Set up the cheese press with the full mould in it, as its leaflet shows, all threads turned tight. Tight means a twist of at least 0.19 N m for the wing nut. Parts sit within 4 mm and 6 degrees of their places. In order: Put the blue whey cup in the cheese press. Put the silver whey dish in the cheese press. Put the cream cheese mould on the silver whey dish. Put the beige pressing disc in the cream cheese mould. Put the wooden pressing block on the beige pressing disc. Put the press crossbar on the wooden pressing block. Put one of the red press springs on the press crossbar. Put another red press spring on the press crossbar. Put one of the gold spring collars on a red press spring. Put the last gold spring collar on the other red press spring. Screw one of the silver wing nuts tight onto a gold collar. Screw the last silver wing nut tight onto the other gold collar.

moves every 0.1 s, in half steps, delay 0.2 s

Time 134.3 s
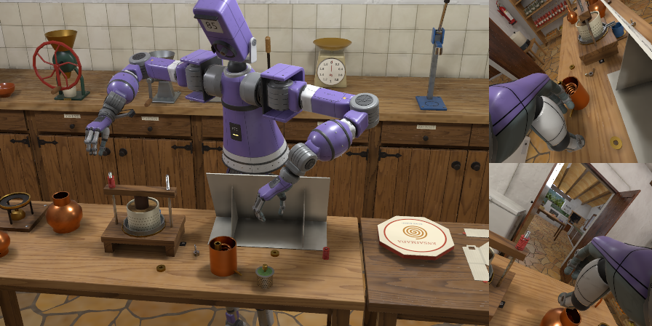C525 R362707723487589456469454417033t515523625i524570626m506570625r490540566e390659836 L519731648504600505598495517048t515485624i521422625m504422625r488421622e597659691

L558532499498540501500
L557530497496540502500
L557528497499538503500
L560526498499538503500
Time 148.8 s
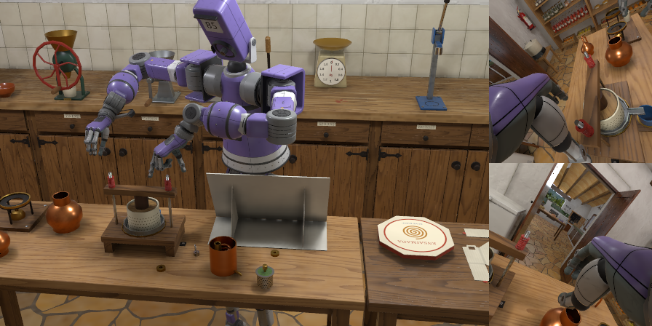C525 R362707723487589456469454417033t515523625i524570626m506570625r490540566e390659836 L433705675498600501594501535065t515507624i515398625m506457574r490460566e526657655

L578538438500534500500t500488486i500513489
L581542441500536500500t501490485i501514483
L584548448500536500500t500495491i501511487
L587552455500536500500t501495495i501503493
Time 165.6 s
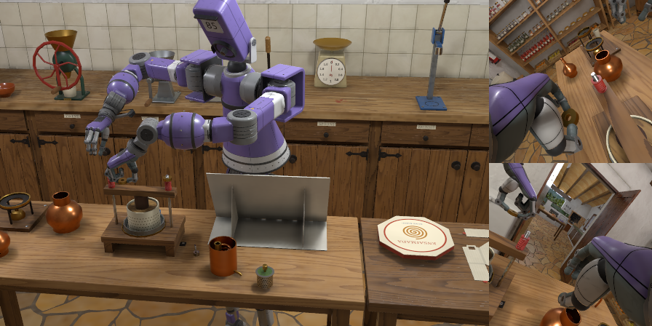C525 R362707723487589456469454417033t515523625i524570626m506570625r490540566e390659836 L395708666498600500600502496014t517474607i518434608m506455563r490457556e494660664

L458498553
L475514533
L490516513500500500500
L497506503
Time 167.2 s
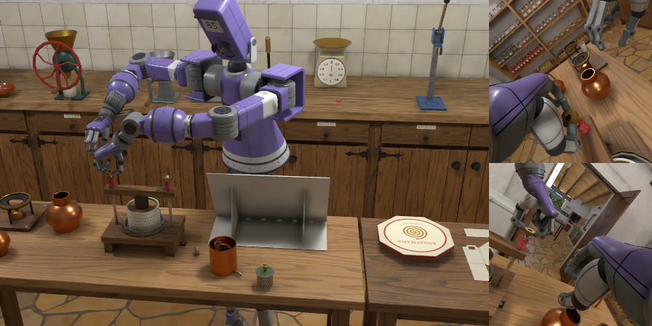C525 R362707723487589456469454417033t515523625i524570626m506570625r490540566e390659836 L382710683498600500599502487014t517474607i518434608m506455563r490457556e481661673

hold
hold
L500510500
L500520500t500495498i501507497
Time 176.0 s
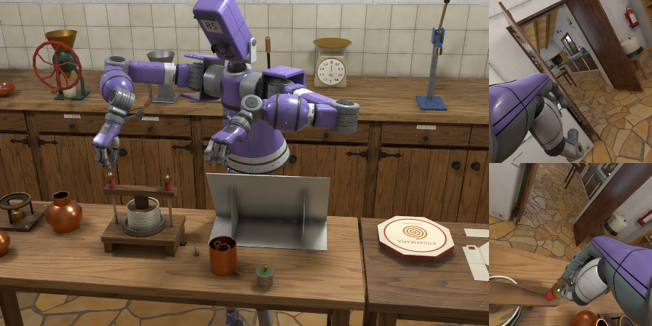C525 R382701683498600501448500415011t515533624i524557626m506559625r490542556e376646777 L475679632473590465547544577024t516481607i517426608m506456574r490460566e575655669

hold
R498506501
R498512501498500501500
R498514501
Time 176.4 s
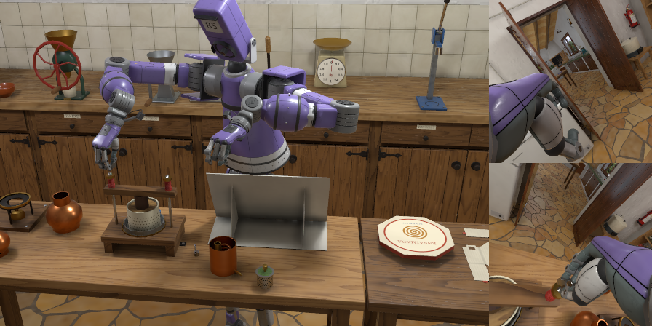C525 R382701683498600501448499415011t515533624i524557626m506559625r490542556e376647777 L475679632473590465547544577024t516481607i517426608m506456574r490460566e575655669

R500512500
R500514500
R500514500500508500500
R500510500500540500500e507494471
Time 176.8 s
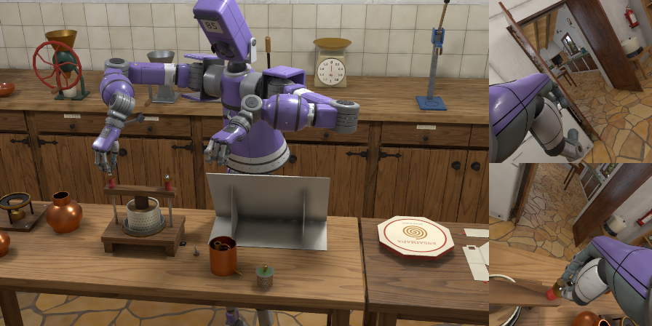C525 R382704683497600500448498415011t515533624i524557626m506559625r490542556e376648778 L475679632473590465547544577024t516481607i517426608m506456574r490460566e575655669

R500506500502574499500t505528489r500501499e515486443
R497506499502594499500
R497506499500598500500
R498506501500600500500e532498414
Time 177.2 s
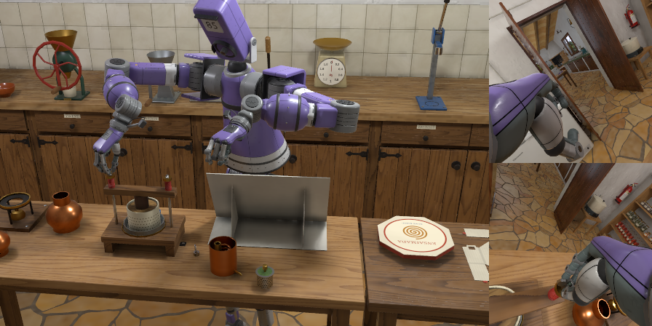C525 R382705683498600501422499437011t514532624i524557625m506559625r490543556e377647772 L475679632473590465547544577024t516481607i517426608m506456574r490460566e575655669

R498504501500592500500
R498498501502562499500
R498494501
R498494501500506500500
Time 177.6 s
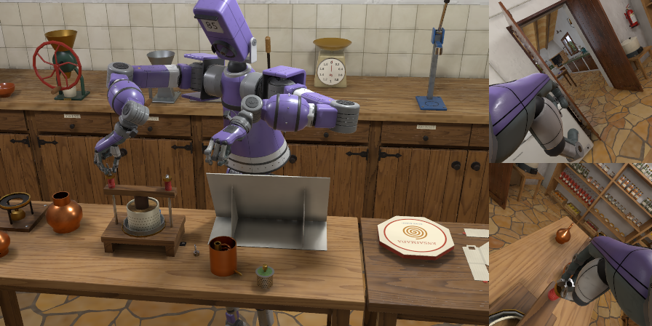C525 R382705683499600501400499498011t514532624i524556625m506559625r490543555e383647756 L475679632473590465547544577024t516481607i517426608m506456574r490460566e575655669

hold
hold
hold
R500498500t505522493i498489496m499489495
Rt502508498i499496499m500496498
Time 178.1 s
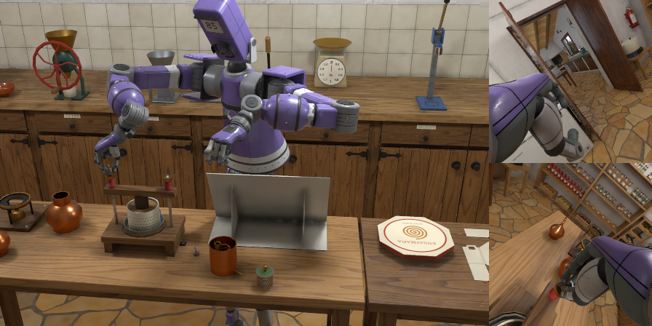C525 R382705683499600502400499503011t514532625i524556625m506559625r490543555e385647753 L475679632473590465547544577024t516481607i517426608m506456574r490460566e575655669

R500500500t500499500i500501500m500501500
R500500500t500499500i499502500m500502500
R498498501t500499500i500502500m500502500
R494496501t500499500i500502500m500502500
R490492502t501496500i500507500m500505500r500499502
R487492499t501491499i500512500m500510500r500499505
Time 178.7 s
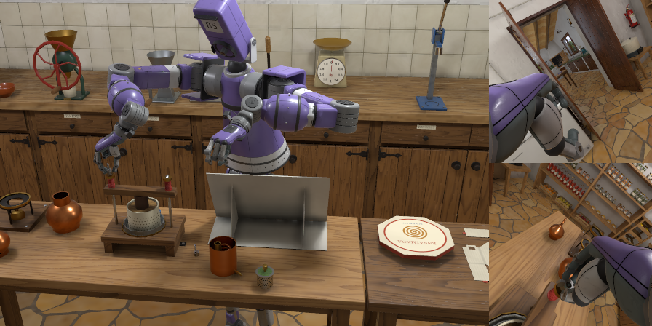C525 R382705683499600502400499503017t514529625i524559626m506561625r490543555e385647753 L475679632473590465547544577024t516481607i517426608m506456574r490460566e575655669

R481492486t501486498i500516500m500515500r500499506
R476496471t501482498i500516500m500516500r500499505
R470498472m500510500r500499505
R463500481t501496500r500499504
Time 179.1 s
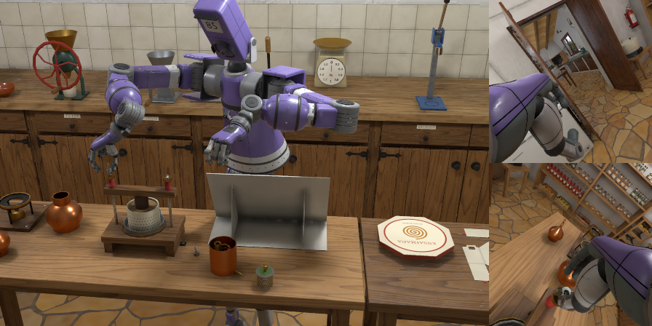C525 R378703682499600502400499503042t515517624i524573626m506574625r490542560e385647753 L475679632473590465547544577024t516481607i517426608m506456574r490460566e575655669

R459500496r500499503
R461500510t502507501r500499502
R466500528t502508501e484494529
R477500538t501510501e482492538
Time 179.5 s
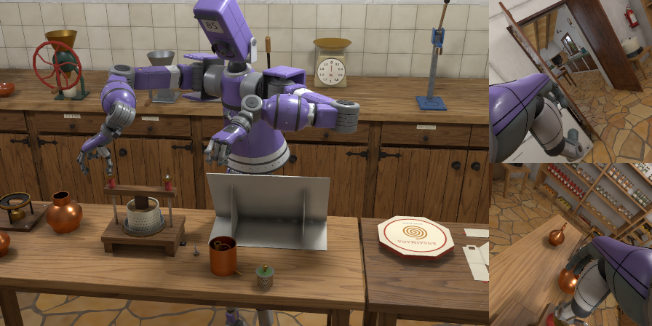C525 R371703679499600502400499503061t515505624i524581626m506581625r490541565e386648751 L475679632473590465547544577024t516481607i517426608m506456574r490460566e575655669

R495502544t499509500e482494538
R510500544t497507500
R526502534t496504500
R537500521t495501500
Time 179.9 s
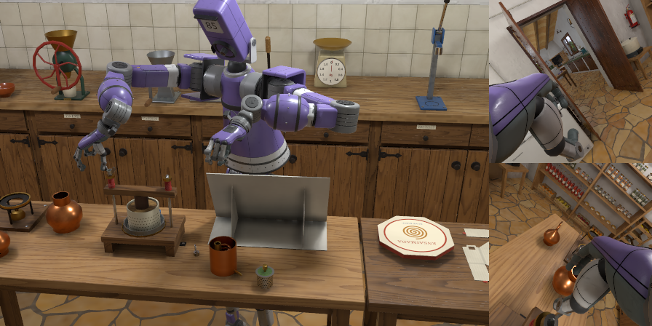C525 R368703686499600501400499503052t519514625i524581626m506581625r490540566e382646758 L475679632473590465547544577024t516481607i517426608m506456574r490460566e575655669

R543502503t495498500
R543502488t495495500
R534500472t497494500
R523500462t499492500
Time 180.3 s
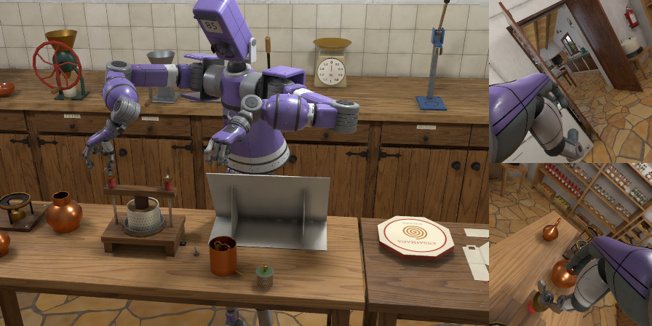C525 R375703689499600502400499503047t514519624i524581626m506581625r490540566e381646761 L475679632473590465547544577024t516481607i517426608m506456574r490460566e575655669

R505500456t501493500
R489500459t503493500
R473500468t504496500e513498479
R463500479t506498500e507496491
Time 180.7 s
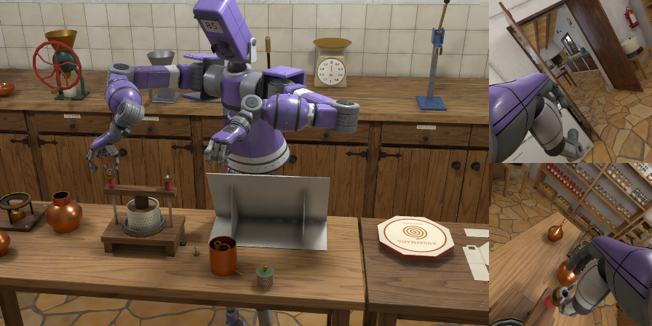C525 R378703682499600502400499503054t510512624i524581626m506581625r490540566e384647754 L475679632473590465547544577024t516481607i517426608m506456574r490460566e575655669

R456500495t506501500
R459502511t505504500
R466502528t503507501
R477500538t502508501
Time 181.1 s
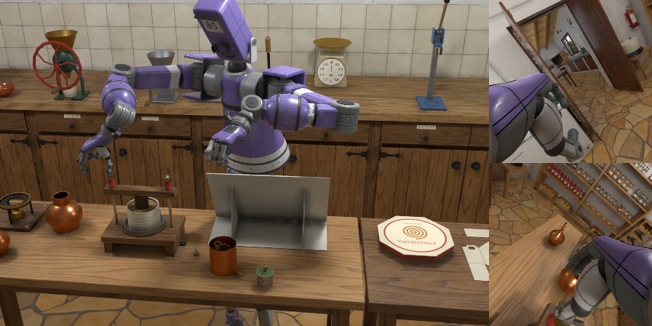C525 R371703679499600502400499503061t515505624i524581626m506581625r490540566e386647751 L475679632473590465547544577024t516481607i517426608m506456574r490460566e575655669

R495500544t499509500
R510500544t497508500
R526502534t495506500
R536502523t494502500
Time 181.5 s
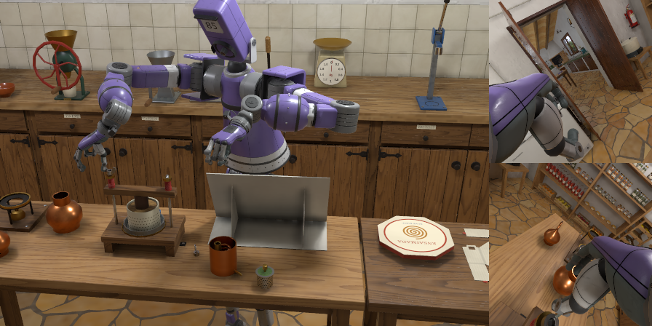C525 R368703686499600502400499503054t521512625i524581626m506581625r490540566e382647758 L475679632473590465547544577024t516481607i517426608m506456574r490460566e575655669

R544502505t494499500
R543500488t494496500e510492478
R534500472t496494500
R523500462t498492500
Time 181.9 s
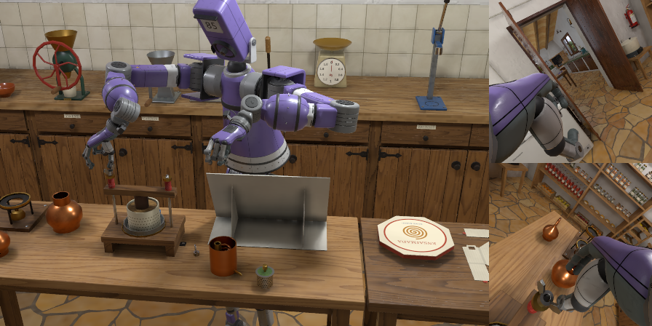C525 R375703689499600502400499503047t515519624i524581626m506581625r490540566e381647761 L475679632473590465547544577024t516481607i517426608m506456574r490460566e575655669

R506500458t501492500
R489500459t503493500
R472500466t504495500
R463500479t506498500
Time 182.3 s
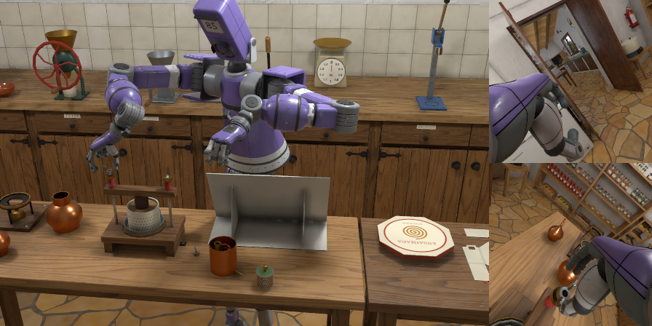C525 R378703682499600502400499503054t510512624i524581626m506581625r490540566e384647754 L475679632473590465547544577024t516481607i517426608m506456574r490460566e575655669

R457502497t506501500
R459502511t506504500
R466502528t504507500
R477500538t502509500e483492536
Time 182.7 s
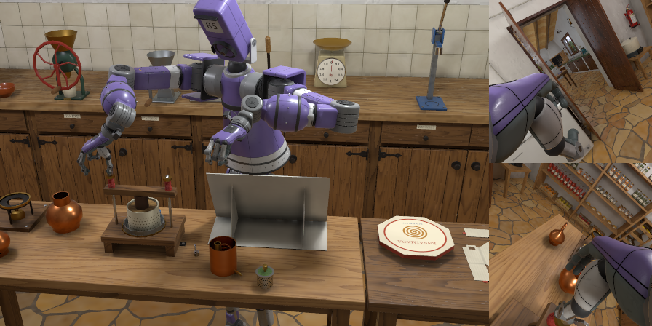C525 R371704679499600502400499503062t515505624i524581626m506581625r490540566e385648751 L475679632473590465547544577024t516481607i517426608m506456574r490460566e575655669

R494500542t499509500
R507500541t497508500
R510502528t495505500
Rt494503500
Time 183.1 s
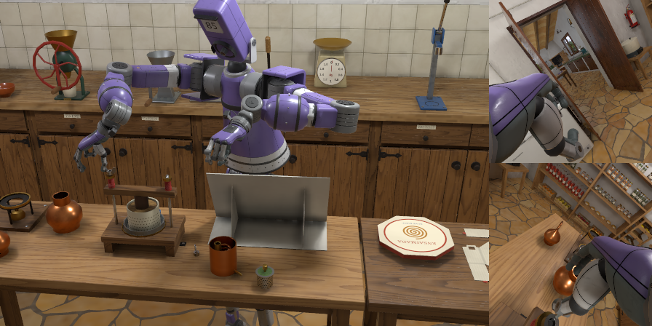C525 R368704685499600501400499503054t521512624i524581626m506581625r490540566e382647758 L475679632473590465547544577024t516481607i517426608m506456574r490460566e575655669

R502500504t494500501
Rt495498501
R503500503t495497500
R518500507t496496500
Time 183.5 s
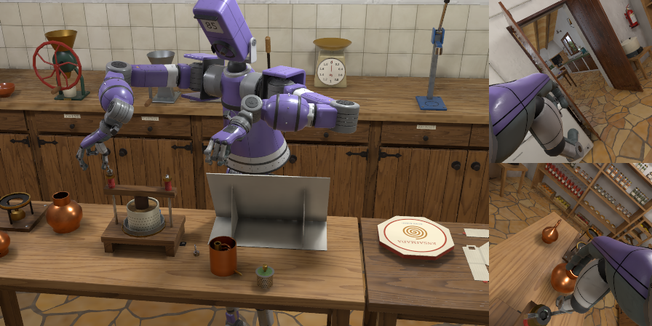C525 R369704688499600502400499503049t516517624i524581626m506581625r490540566e381647761 L475679632473590465547544577024t516481607i517426608m506456574r490460566e575655669

R533500512t496495500
R541498504t497494500
R539500490
R533500475t500494500
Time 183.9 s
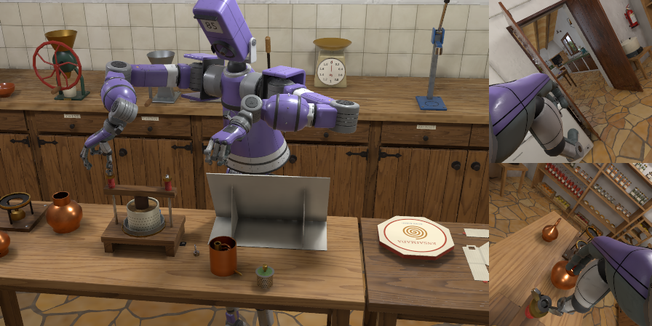C525 R374704689499600502400499503051t513516625i524581626m506581625r490540566e381647761 L475679632473590465547544577024t516481607i517426608m506456574r490460566e575655669

R523502464t501494500
R507502460t502495500
R492502458t503496500e518498466
R477500467t505498500e514496477
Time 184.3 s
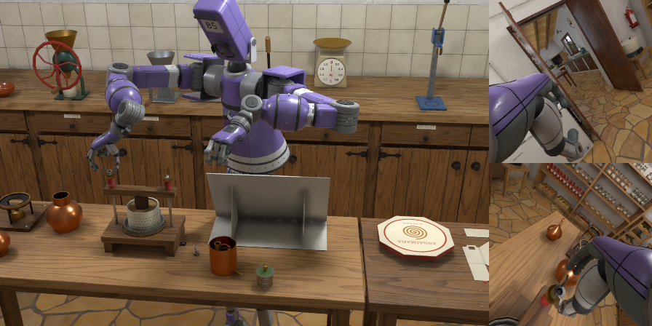C525 R379704684499600502400499503055t511511624i524581626m506581625r490540566e383647756 L475679632473590465547544577024t516481607i517426608m506456574r490460566e575655669

R466498478
R457498492t506503500
R459502507t505505500
R464502522t504507500
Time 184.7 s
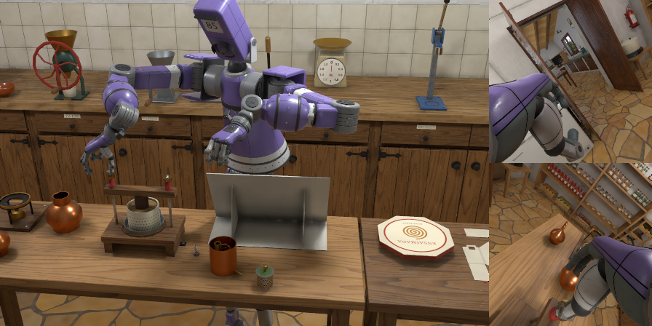C525 R374704678499600502400499503060t513506624i524581626m506581625r490540566e386647751 L475679632473590465547544577024t516481607i517426608m506456574r490460566e575655669

R475502533t502508500
R489500540t499509500
R503500542t497508499
R519500540t495506499
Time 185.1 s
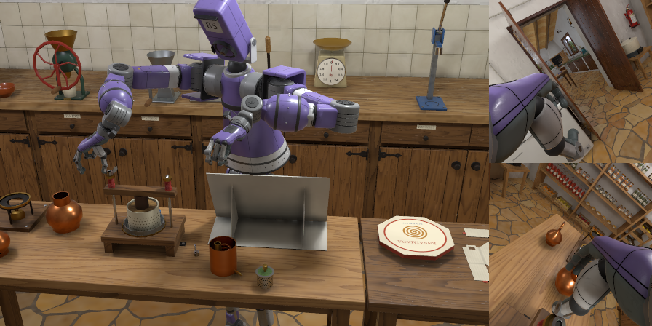C525 R368704683499600502400499503057t520509624i524581626m506581625r490540566e383647755 L475679632473590465547544577024t516481607i517426608m506456574r490460566e575655669

R532502529
R541502513t494499500e500492500
R542502497t494496501
R537500480t495494501
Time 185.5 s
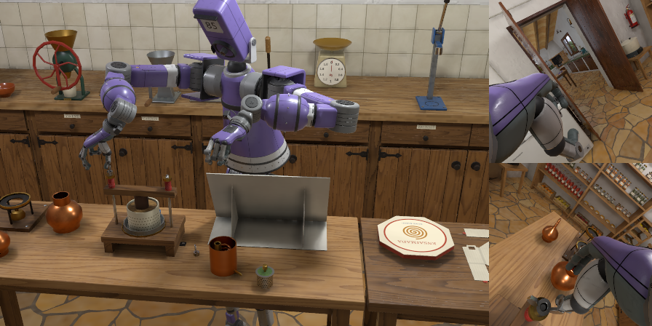C525 R372704689499600501400499503047t518519623i524581626m506581625r490540566e381647761 L475679632473590465547544577024t516481607i517426608m506456574r490460566e575655669

R531500467t497493501
R515500459t500493501
R501500458t503493501
R494500461t508492501
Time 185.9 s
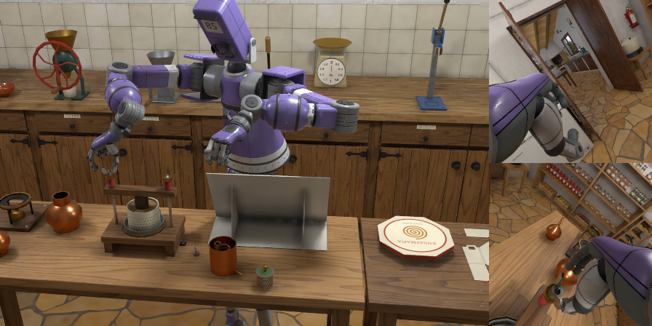C525 R378704685499600502400499503049t507517624i524581626m506581625r490540566e384647755 L475679632473590465547544577024t516481607i517426608m506456574r490460566e575655669

R490500467t513493501
R489500474t517496502
R490498478t521499502
R494498481t525502502
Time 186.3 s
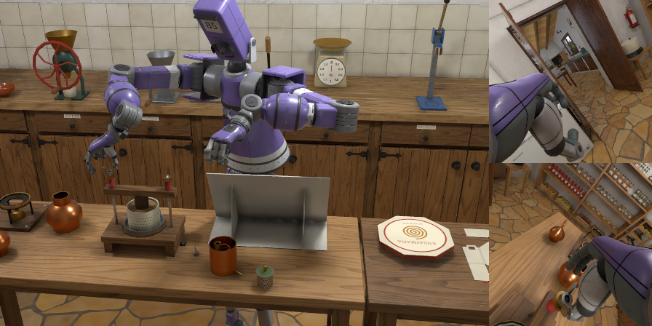C525 R377704681499600503400499502057t497509622i524581626m506581625r490540566e385647752 L475679633473590465547544576024t516481607i517426608m506456574r490460566e575655669

R495498483t528505502
Rt532507502
Rt533509502
Rt533510502
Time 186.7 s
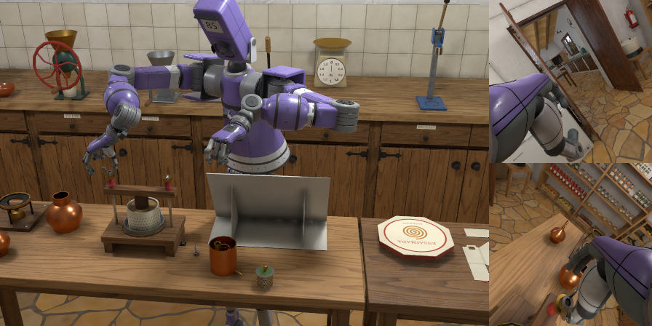C525 R376704681499600503400499501060t497506621i524581626m506581625r490540566e385648752 L475679633473590465547544576024t516481607i517426608m506456574r490460566e575655669

R496498480t534512502
R496498482t535514501
R505498498t536515501
R515496515t536516500e495490513
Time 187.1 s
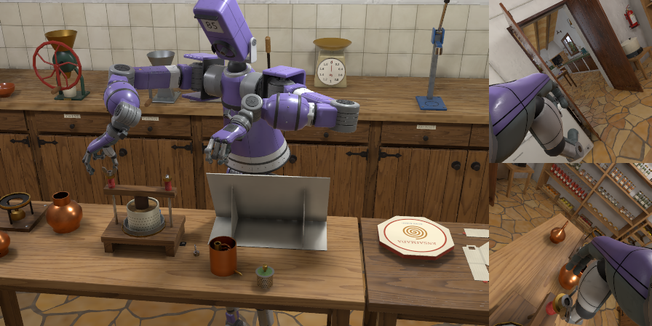C525 R376704681499600503400499500059t500507622i524581626m506581625r490540566e385648752 L475679633473590465547544576024t516481607i517426608m506456574r490460566e575655669

R512492517t533515499
R504488514t527511497
hold
R496490495t517506497
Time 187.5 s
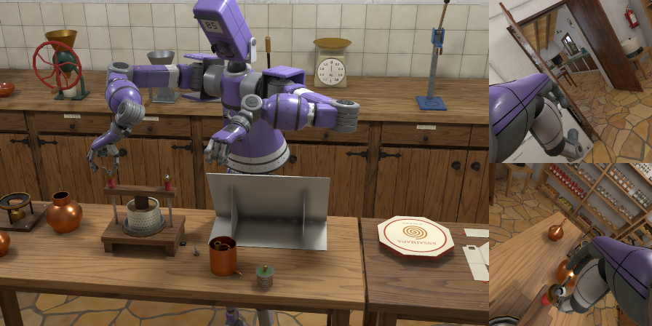C525 R379704686499600502400499501050t519517624i524581626m506581625r490540566e383646755 L475679632473590465547544577024t516481607i517426608m506456574r490460566e575655669

Rt515504498
Rt514503498
R497488488t512502499 L497506497
R497474488t511502499 L487520495501504497500
R495458493t510501499 L473536494504510494500
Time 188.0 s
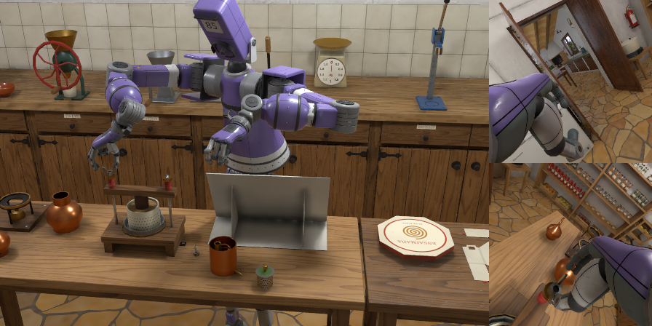C525 R379703687499600503400499502050t524517624i524581626m506581625r490540566e383646757 L475679632473590465547544577024t516481607i517426608m506456574r490460566e575655669

R482448514t509501499 L457558491507518491500
R467456540t501499500 L443576490508522488500e458508475
R456470569t489496501 L434588494508524488500e446512471
R448482586t486496501 L432588499506524489500e442516471
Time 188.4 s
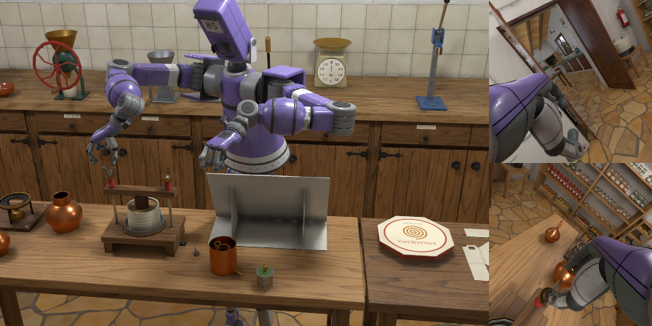C525 R378697687499600502400498502049t532517624i524581626m506581625r490540566e383643758 L470686631474592469554540574024t516481607i517426608m506456574r490460566e571657666

R446492591t488497500 L435592500508526488500
R446494587e482504595 L436590499508526488500
R446494587e490506596 L440592502508526488500
R445498589e494512596 L441598510507526486500
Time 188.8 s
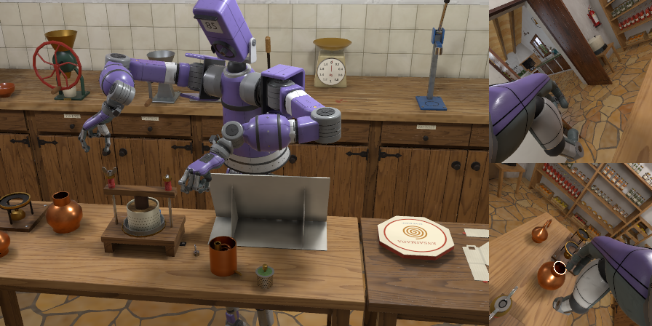C525 R366692706499600501400499503053t517513624i524581626m506581625r490540566e376643781 L455707631479596480571529564024t516481607i517426608m506456574r490460566e556661659

R447500589e499518592 L448598521507524486500
R448500586e504520590 L456598528508524488500
R450496585e510520587 L470600537508526488500
R454498579 L487596545508526488500
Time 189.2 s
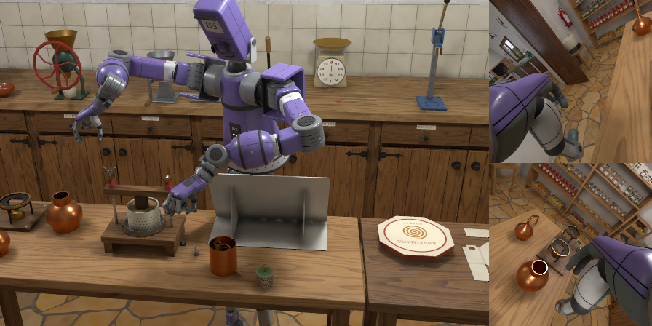C525 R357692722499600502400499503054t515512624i524581626m506581625r490540566e376645796 L444724633485598487583519552024t516481607i517426608m506456574r490460566e545665656

R462498562 L517588554508526488500
R473500544 L543574558508526488500
R487500521 L562564556508524488500
L563556553508520488500
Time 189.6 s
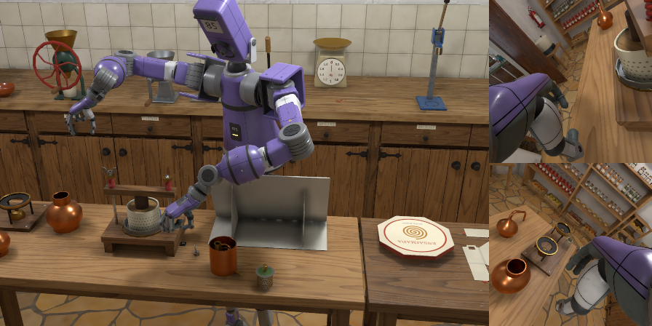C525 R347691738499600501400499503054t515512624i524581626m506581625r490540566e378649812 L442744643493600495593509537024t516481607i517426608m506456574r490460566e538671656

R500500500 L545550539
R500500500 L525542526501504497500
L508524514
hold
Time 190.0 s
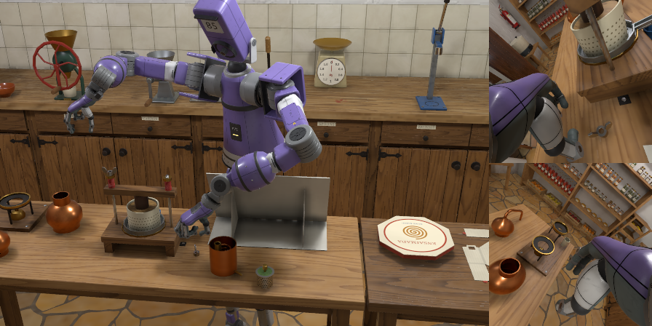C525 R345691741499600502400499503054t515512624i524581626m506581625r490540566e379650814 L454758654500600500597500524024t516481607i517426608m506456574r490460566e544675658

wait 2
Li500499500
Lt501502504i500496506m500500505
Lt503509513i501487515m499495523
Lt501520516i502476516m498472543
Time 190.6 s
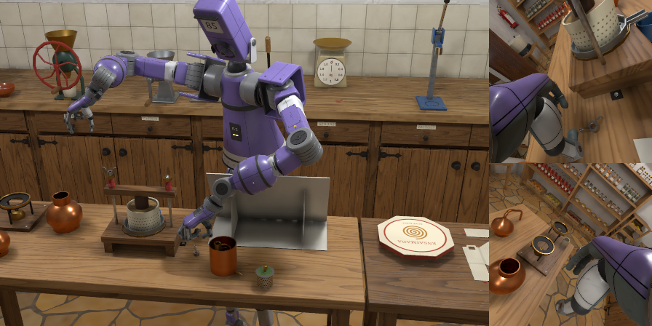C525 R345691740499600502400499503054t515512624i524581626m506581625r490540566e379650814 L455760655500600500597500524024t516481607i517426608m506456574r490460566e544676658

Lt498527511i504474509m499448543
Lt500521505i505486503m499445527
Lt499511500i505496500m502462508
Lt499505500i504498500m502483501
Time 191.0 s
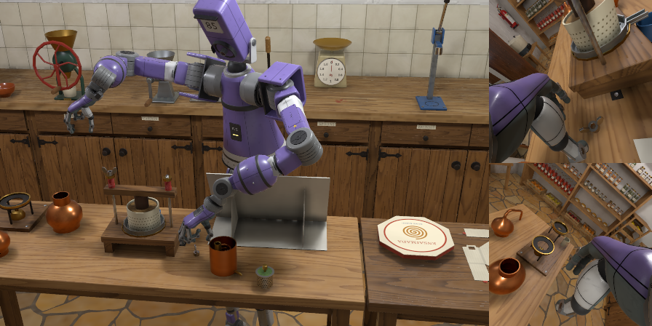C525 R345691740499600502400499503054t515512624i524581626m506581625r490540566e379650814 L455760655500600500597500524068t517500623i518401625m504433617r490460566e544676658

hold
Lm501498500
hold
hold
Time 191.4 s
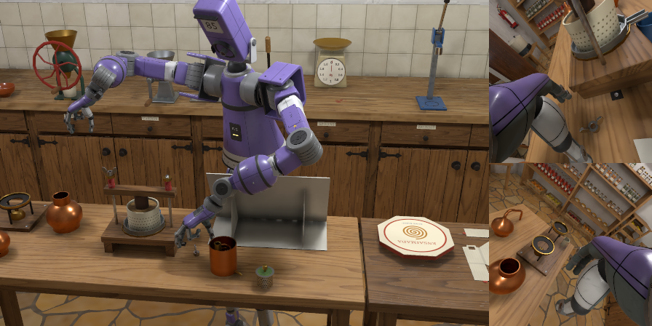C525 R345691740499600502400499503054t515512624i524581626m506581625r490540566e379650814 L455760655500600500597500524096t516512623i524397625m506394626r490460566e544676658

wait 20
L501508502t499495502i500501501m500501500e493498499
L500516504t499488502i500507501m500507500e491504500
L498520505t500484501i500512501m500512500
L499520507t500488500i500512500m500511500
L498518505500498500500i500510500m500512500
